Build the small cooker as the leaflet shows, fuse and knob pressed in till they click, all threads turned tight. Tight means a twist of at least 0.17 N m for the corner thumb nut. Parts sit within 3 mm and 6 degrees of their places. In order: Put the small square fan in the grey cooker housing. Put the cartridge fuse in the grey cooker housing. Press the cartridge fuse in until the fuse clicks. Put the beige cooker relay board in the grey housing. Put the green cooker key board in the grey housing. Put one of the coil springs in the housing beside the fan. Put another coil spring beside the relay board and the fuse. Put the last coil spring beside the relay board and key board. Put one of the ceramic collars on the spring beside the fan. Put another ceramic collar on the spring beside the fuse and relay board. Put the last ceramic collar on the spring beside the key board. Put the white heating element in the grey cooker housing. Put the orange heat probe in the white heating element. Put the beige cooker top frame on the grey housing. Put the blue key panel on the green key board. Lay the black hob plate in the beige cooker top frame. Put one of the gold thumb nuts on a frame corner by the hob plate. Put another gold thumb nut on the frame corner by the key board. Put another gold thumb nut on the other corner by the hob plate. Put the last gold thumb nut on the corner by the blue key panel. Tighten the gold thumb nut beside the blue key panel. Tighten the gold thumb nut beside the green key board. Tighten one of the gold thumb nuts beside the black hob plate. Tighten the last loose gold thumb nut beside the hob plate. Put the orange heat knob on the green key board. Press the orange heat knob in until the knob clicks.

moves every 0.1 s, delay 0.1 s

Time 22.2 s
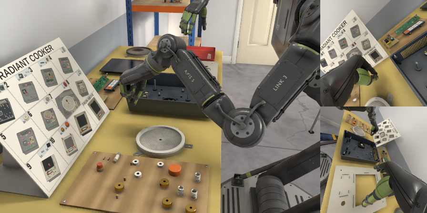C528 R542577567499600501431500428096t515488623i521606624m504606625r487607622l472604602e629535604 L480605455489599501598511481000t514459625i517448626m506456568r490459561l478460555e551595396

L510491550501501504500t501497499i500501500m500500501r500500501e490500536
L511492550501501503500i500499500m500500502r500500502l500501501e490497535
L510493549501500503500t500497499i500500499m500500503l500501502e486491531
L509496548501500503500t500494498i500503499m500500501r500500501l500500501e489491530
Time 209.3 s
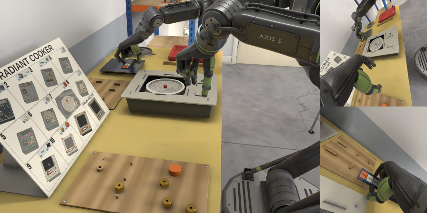C528 R469605537500600501403499525019t517523607i517569608m506545563r490543556l478542551e563551563 L526578420499600501535501406059t515490624i524416625m506416625r490460566l479461560e592536352

R517487491
R528489482
R538496474500499500500
R544499470
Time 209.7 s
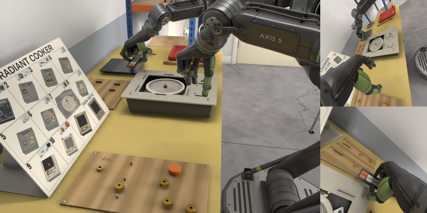C528 R478602531499600501403499525019t517523607i517569608m506545563r490543556l478542551e565550568 L526578420499600500535501406059t515490624i524416625m506416625r490460566l479461560e592536352

R546499469500499499500e505502509
R547498468e502500504
R546498468500499499500e500501500
R546499468500499499500e499503497
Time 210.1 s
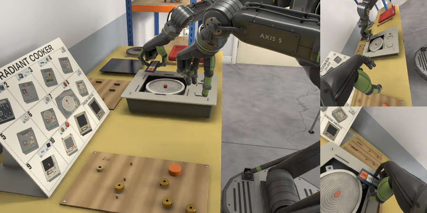C528 R497601517499600501403498524019t517523607i517569608m506545563r490543556l478542551e567551573 L526578420499600500535501406059t515490624i524416625m506416625r490460566l479461560e592536352

R547499468500498499500
R547499468
R546499468500499499500
R546498467e492505479
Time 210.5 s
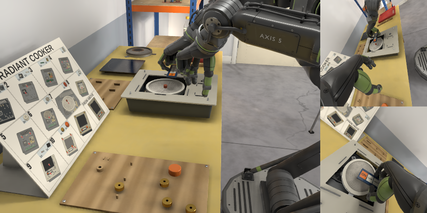C528 R516601503499600501402499522019t517523607i517569608m506545563r490543556l478542551e567553571 L526578420499600500535501406059t515490624i524416625m506416625r490460566l479461560e592536352

R546499468500499499500e491504475
R542504471
R536510475501499499500
R523515485
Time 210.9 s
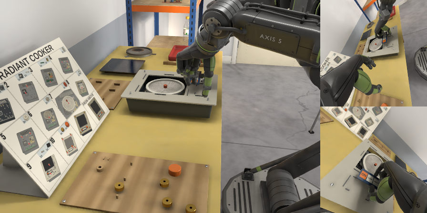C528 R534602489499600501402499521019t517523607i517569608m506545563r490543556l478542551e564556561 L526578420499600500535501406059t515490624i524416625m506416625r490460566l479461560e592536352

R511519494
R503513499
hold
hold
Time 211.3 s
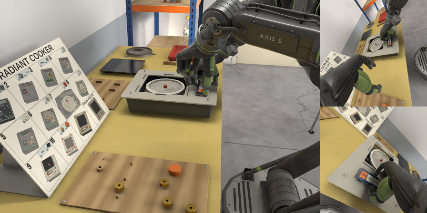C528 R539609486500600502402500520019t517523607i517569608m506545563r490543556l478542551e564561557 L526578420499600500535501406059t515490624i524416625m506416625r490460566l479461560e591536352

hold
R500499501497499501500
R500499501494499502500
R500500501494500501500
R500502501496500501500
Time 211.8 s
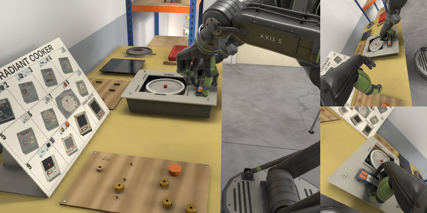C528 R538609486499600498402499519019t517523607i517569608m506545563r490543556l478542551e565562559 L526578420499600501535501406059t515490624i524416625m506416625r490460566l479461560e591536352

R500505500
R501506500
R501503501
hold
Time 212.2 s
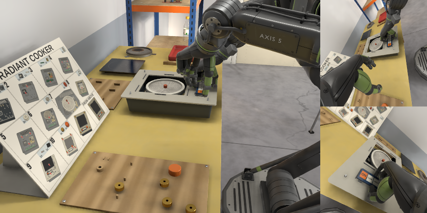C528 R538611486498600494402499519019t517523607i517569608m506545563r490543556l478542551e566564560 L526578420499600500535501406059t515490624i524416625m506416625r490460566l479461560e591536352

hold
hold
hold
Rt499504499i501494498
Rt500501499i501498499
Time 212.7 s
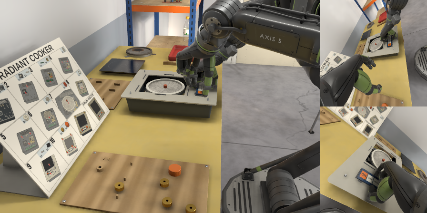C528 R538611486498600494402499519019t517523607i517569608m506545563r490543556l478542551e566564560 L526578420499600500535501406059t515490624i524416625m506416625r490460566l479461560e591536352

Rt500499500i500501500
Rt500496500i500503500
Rt498494500i499506500
Rt499496500i499506500m500499505r500500503l500498504
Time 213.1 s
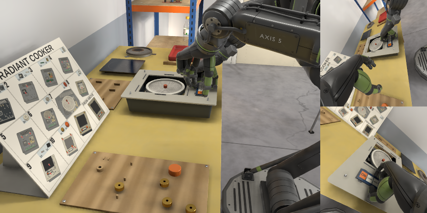C528 R538611486498600494402499520022t517521607i517571608m506545563r490543556l478542551e566564560 L526578420499600500535501406059t515490624i524416625m506416625r490460566l479461560e591536352

Rm500498507r500499504l500499503
Ri500501500m500498508r500498507l501498506
Rm500500506l500500503
Rt500501500m500501504r500501503l500500503
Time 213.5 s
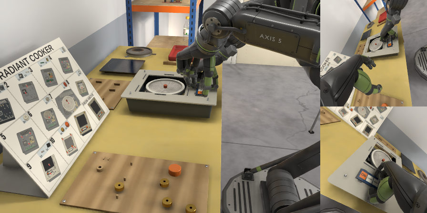C528 R538611486498600494402499519026t516518607i516576608m506543571r490541562l478540555e566564560 L526578420499600500535501406059t515490624i524416625m506416625r490460566l479461560e591536352

R501497500r500500502l500500502
R501489501r500500502e497492499
R501481501m500500501r500499503
R501479501r500499501l500500501
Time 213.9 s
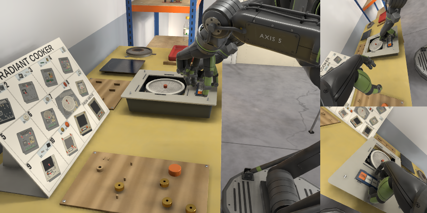C528 R538608486498600494402499520026t516518607i516575608m506544574r490541565l478540558e565563560 L526578420499600501535501406059t515490624i524416625m506416625r490460566l479461560e591536352

R502481500r500499501
R501488500
R501495501l501499501
R501499501
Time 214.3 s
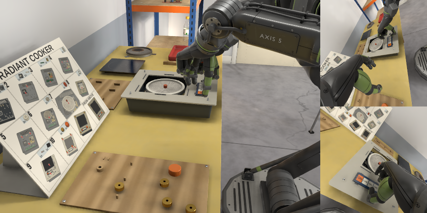C528 R538602486498600494402499520026t516519607i516575608m506544574r490540566l478540559e564559560 L526578420499600500535501406059t515490624i524416625m506416625r490460566l479461560e591536352

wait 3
Li500499500m500501500
Lt500505501i498494501m499511497
Lt500513501i495485501m499532479
Lt500519499i493481499m500537460
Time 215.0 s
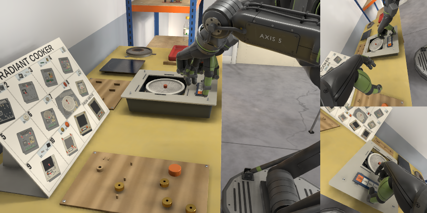C528 R538602486498600494402499520026t516519607i516575608m506544574r490540566l479539559e564559560 L526578420499600500535501406060t515491625i523415626m506419625r490460566l479461560e591536352

Lt500517498i493486497m501526456
Lm501510474
hold
Lt501501500i500497499m500500495
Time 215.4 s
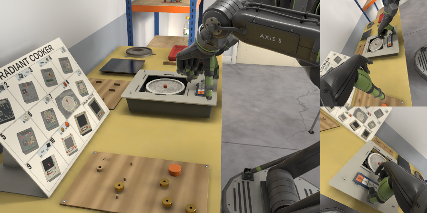C528 R538602486498600494402499520026t516519607i516575608m506544574r490540566l479539559e564559560 L526578420499600500535501406070t514511623i515398625m506456579r490460566l479461560e591536352

hold
hold
hold
Rt501499501i500501502
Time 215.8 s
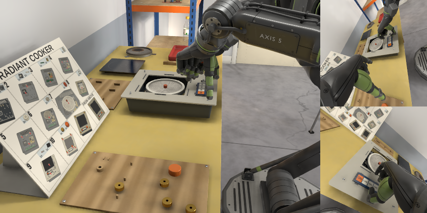C528 R538602486498600494402499520026t516519607i516576608m506544574r490540566l479539559e564559560 L526578420499600500535501406072t515512623i515395624m506456574r490460566l479461560e591536352

Rt501495508i498507510
Rt502485515i498518516
Rt501476515i499524513
Rt499475508i501518506
Ri501512500
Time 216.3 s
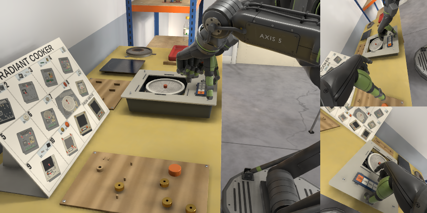C528 R538602486498600494402499520056t518500623i514598625m506544574r490540566l479539559e564559560 L526578420499600500535501406072t515512623i515395624m506456574r490460566l479461560e591536352

Rt498492499
hold
Rt499499500
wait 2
B503498500
B512491500
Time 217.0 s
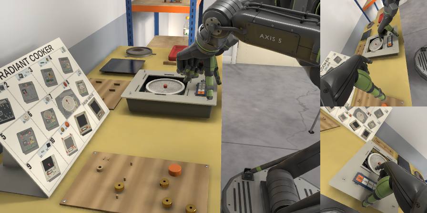C528 R538602486498600494402499520072t515487623i515606624m506544574r490540566l479539559e564559560 L526578420499600500535501406072t515512623i515395624m506456574r490460566l479461560e591536352

B524481500
B534472500
B541467500
B544464500
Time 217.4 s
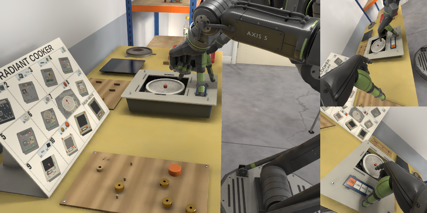C528 R531602494497600495402498519072t515488623i515606624m506544574r490540566l479539559e557559569 L519578428499600501535501406072t515512623i515395624m506456574r490460566l479461560e584536361

B541466500
B535472500
B525480500
B513490500
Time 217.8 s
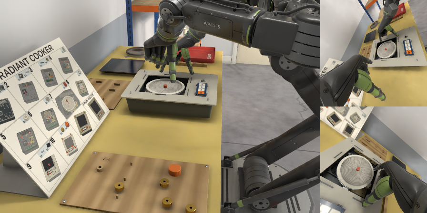C528 R515602513498600494402499520072t515488623i515606624m506544574r490540566l479539559e542559586 L503578447500600500535500406072t515512623i515395624m506456574r490460566l479461560e570536378

hold
hold
hold
hold
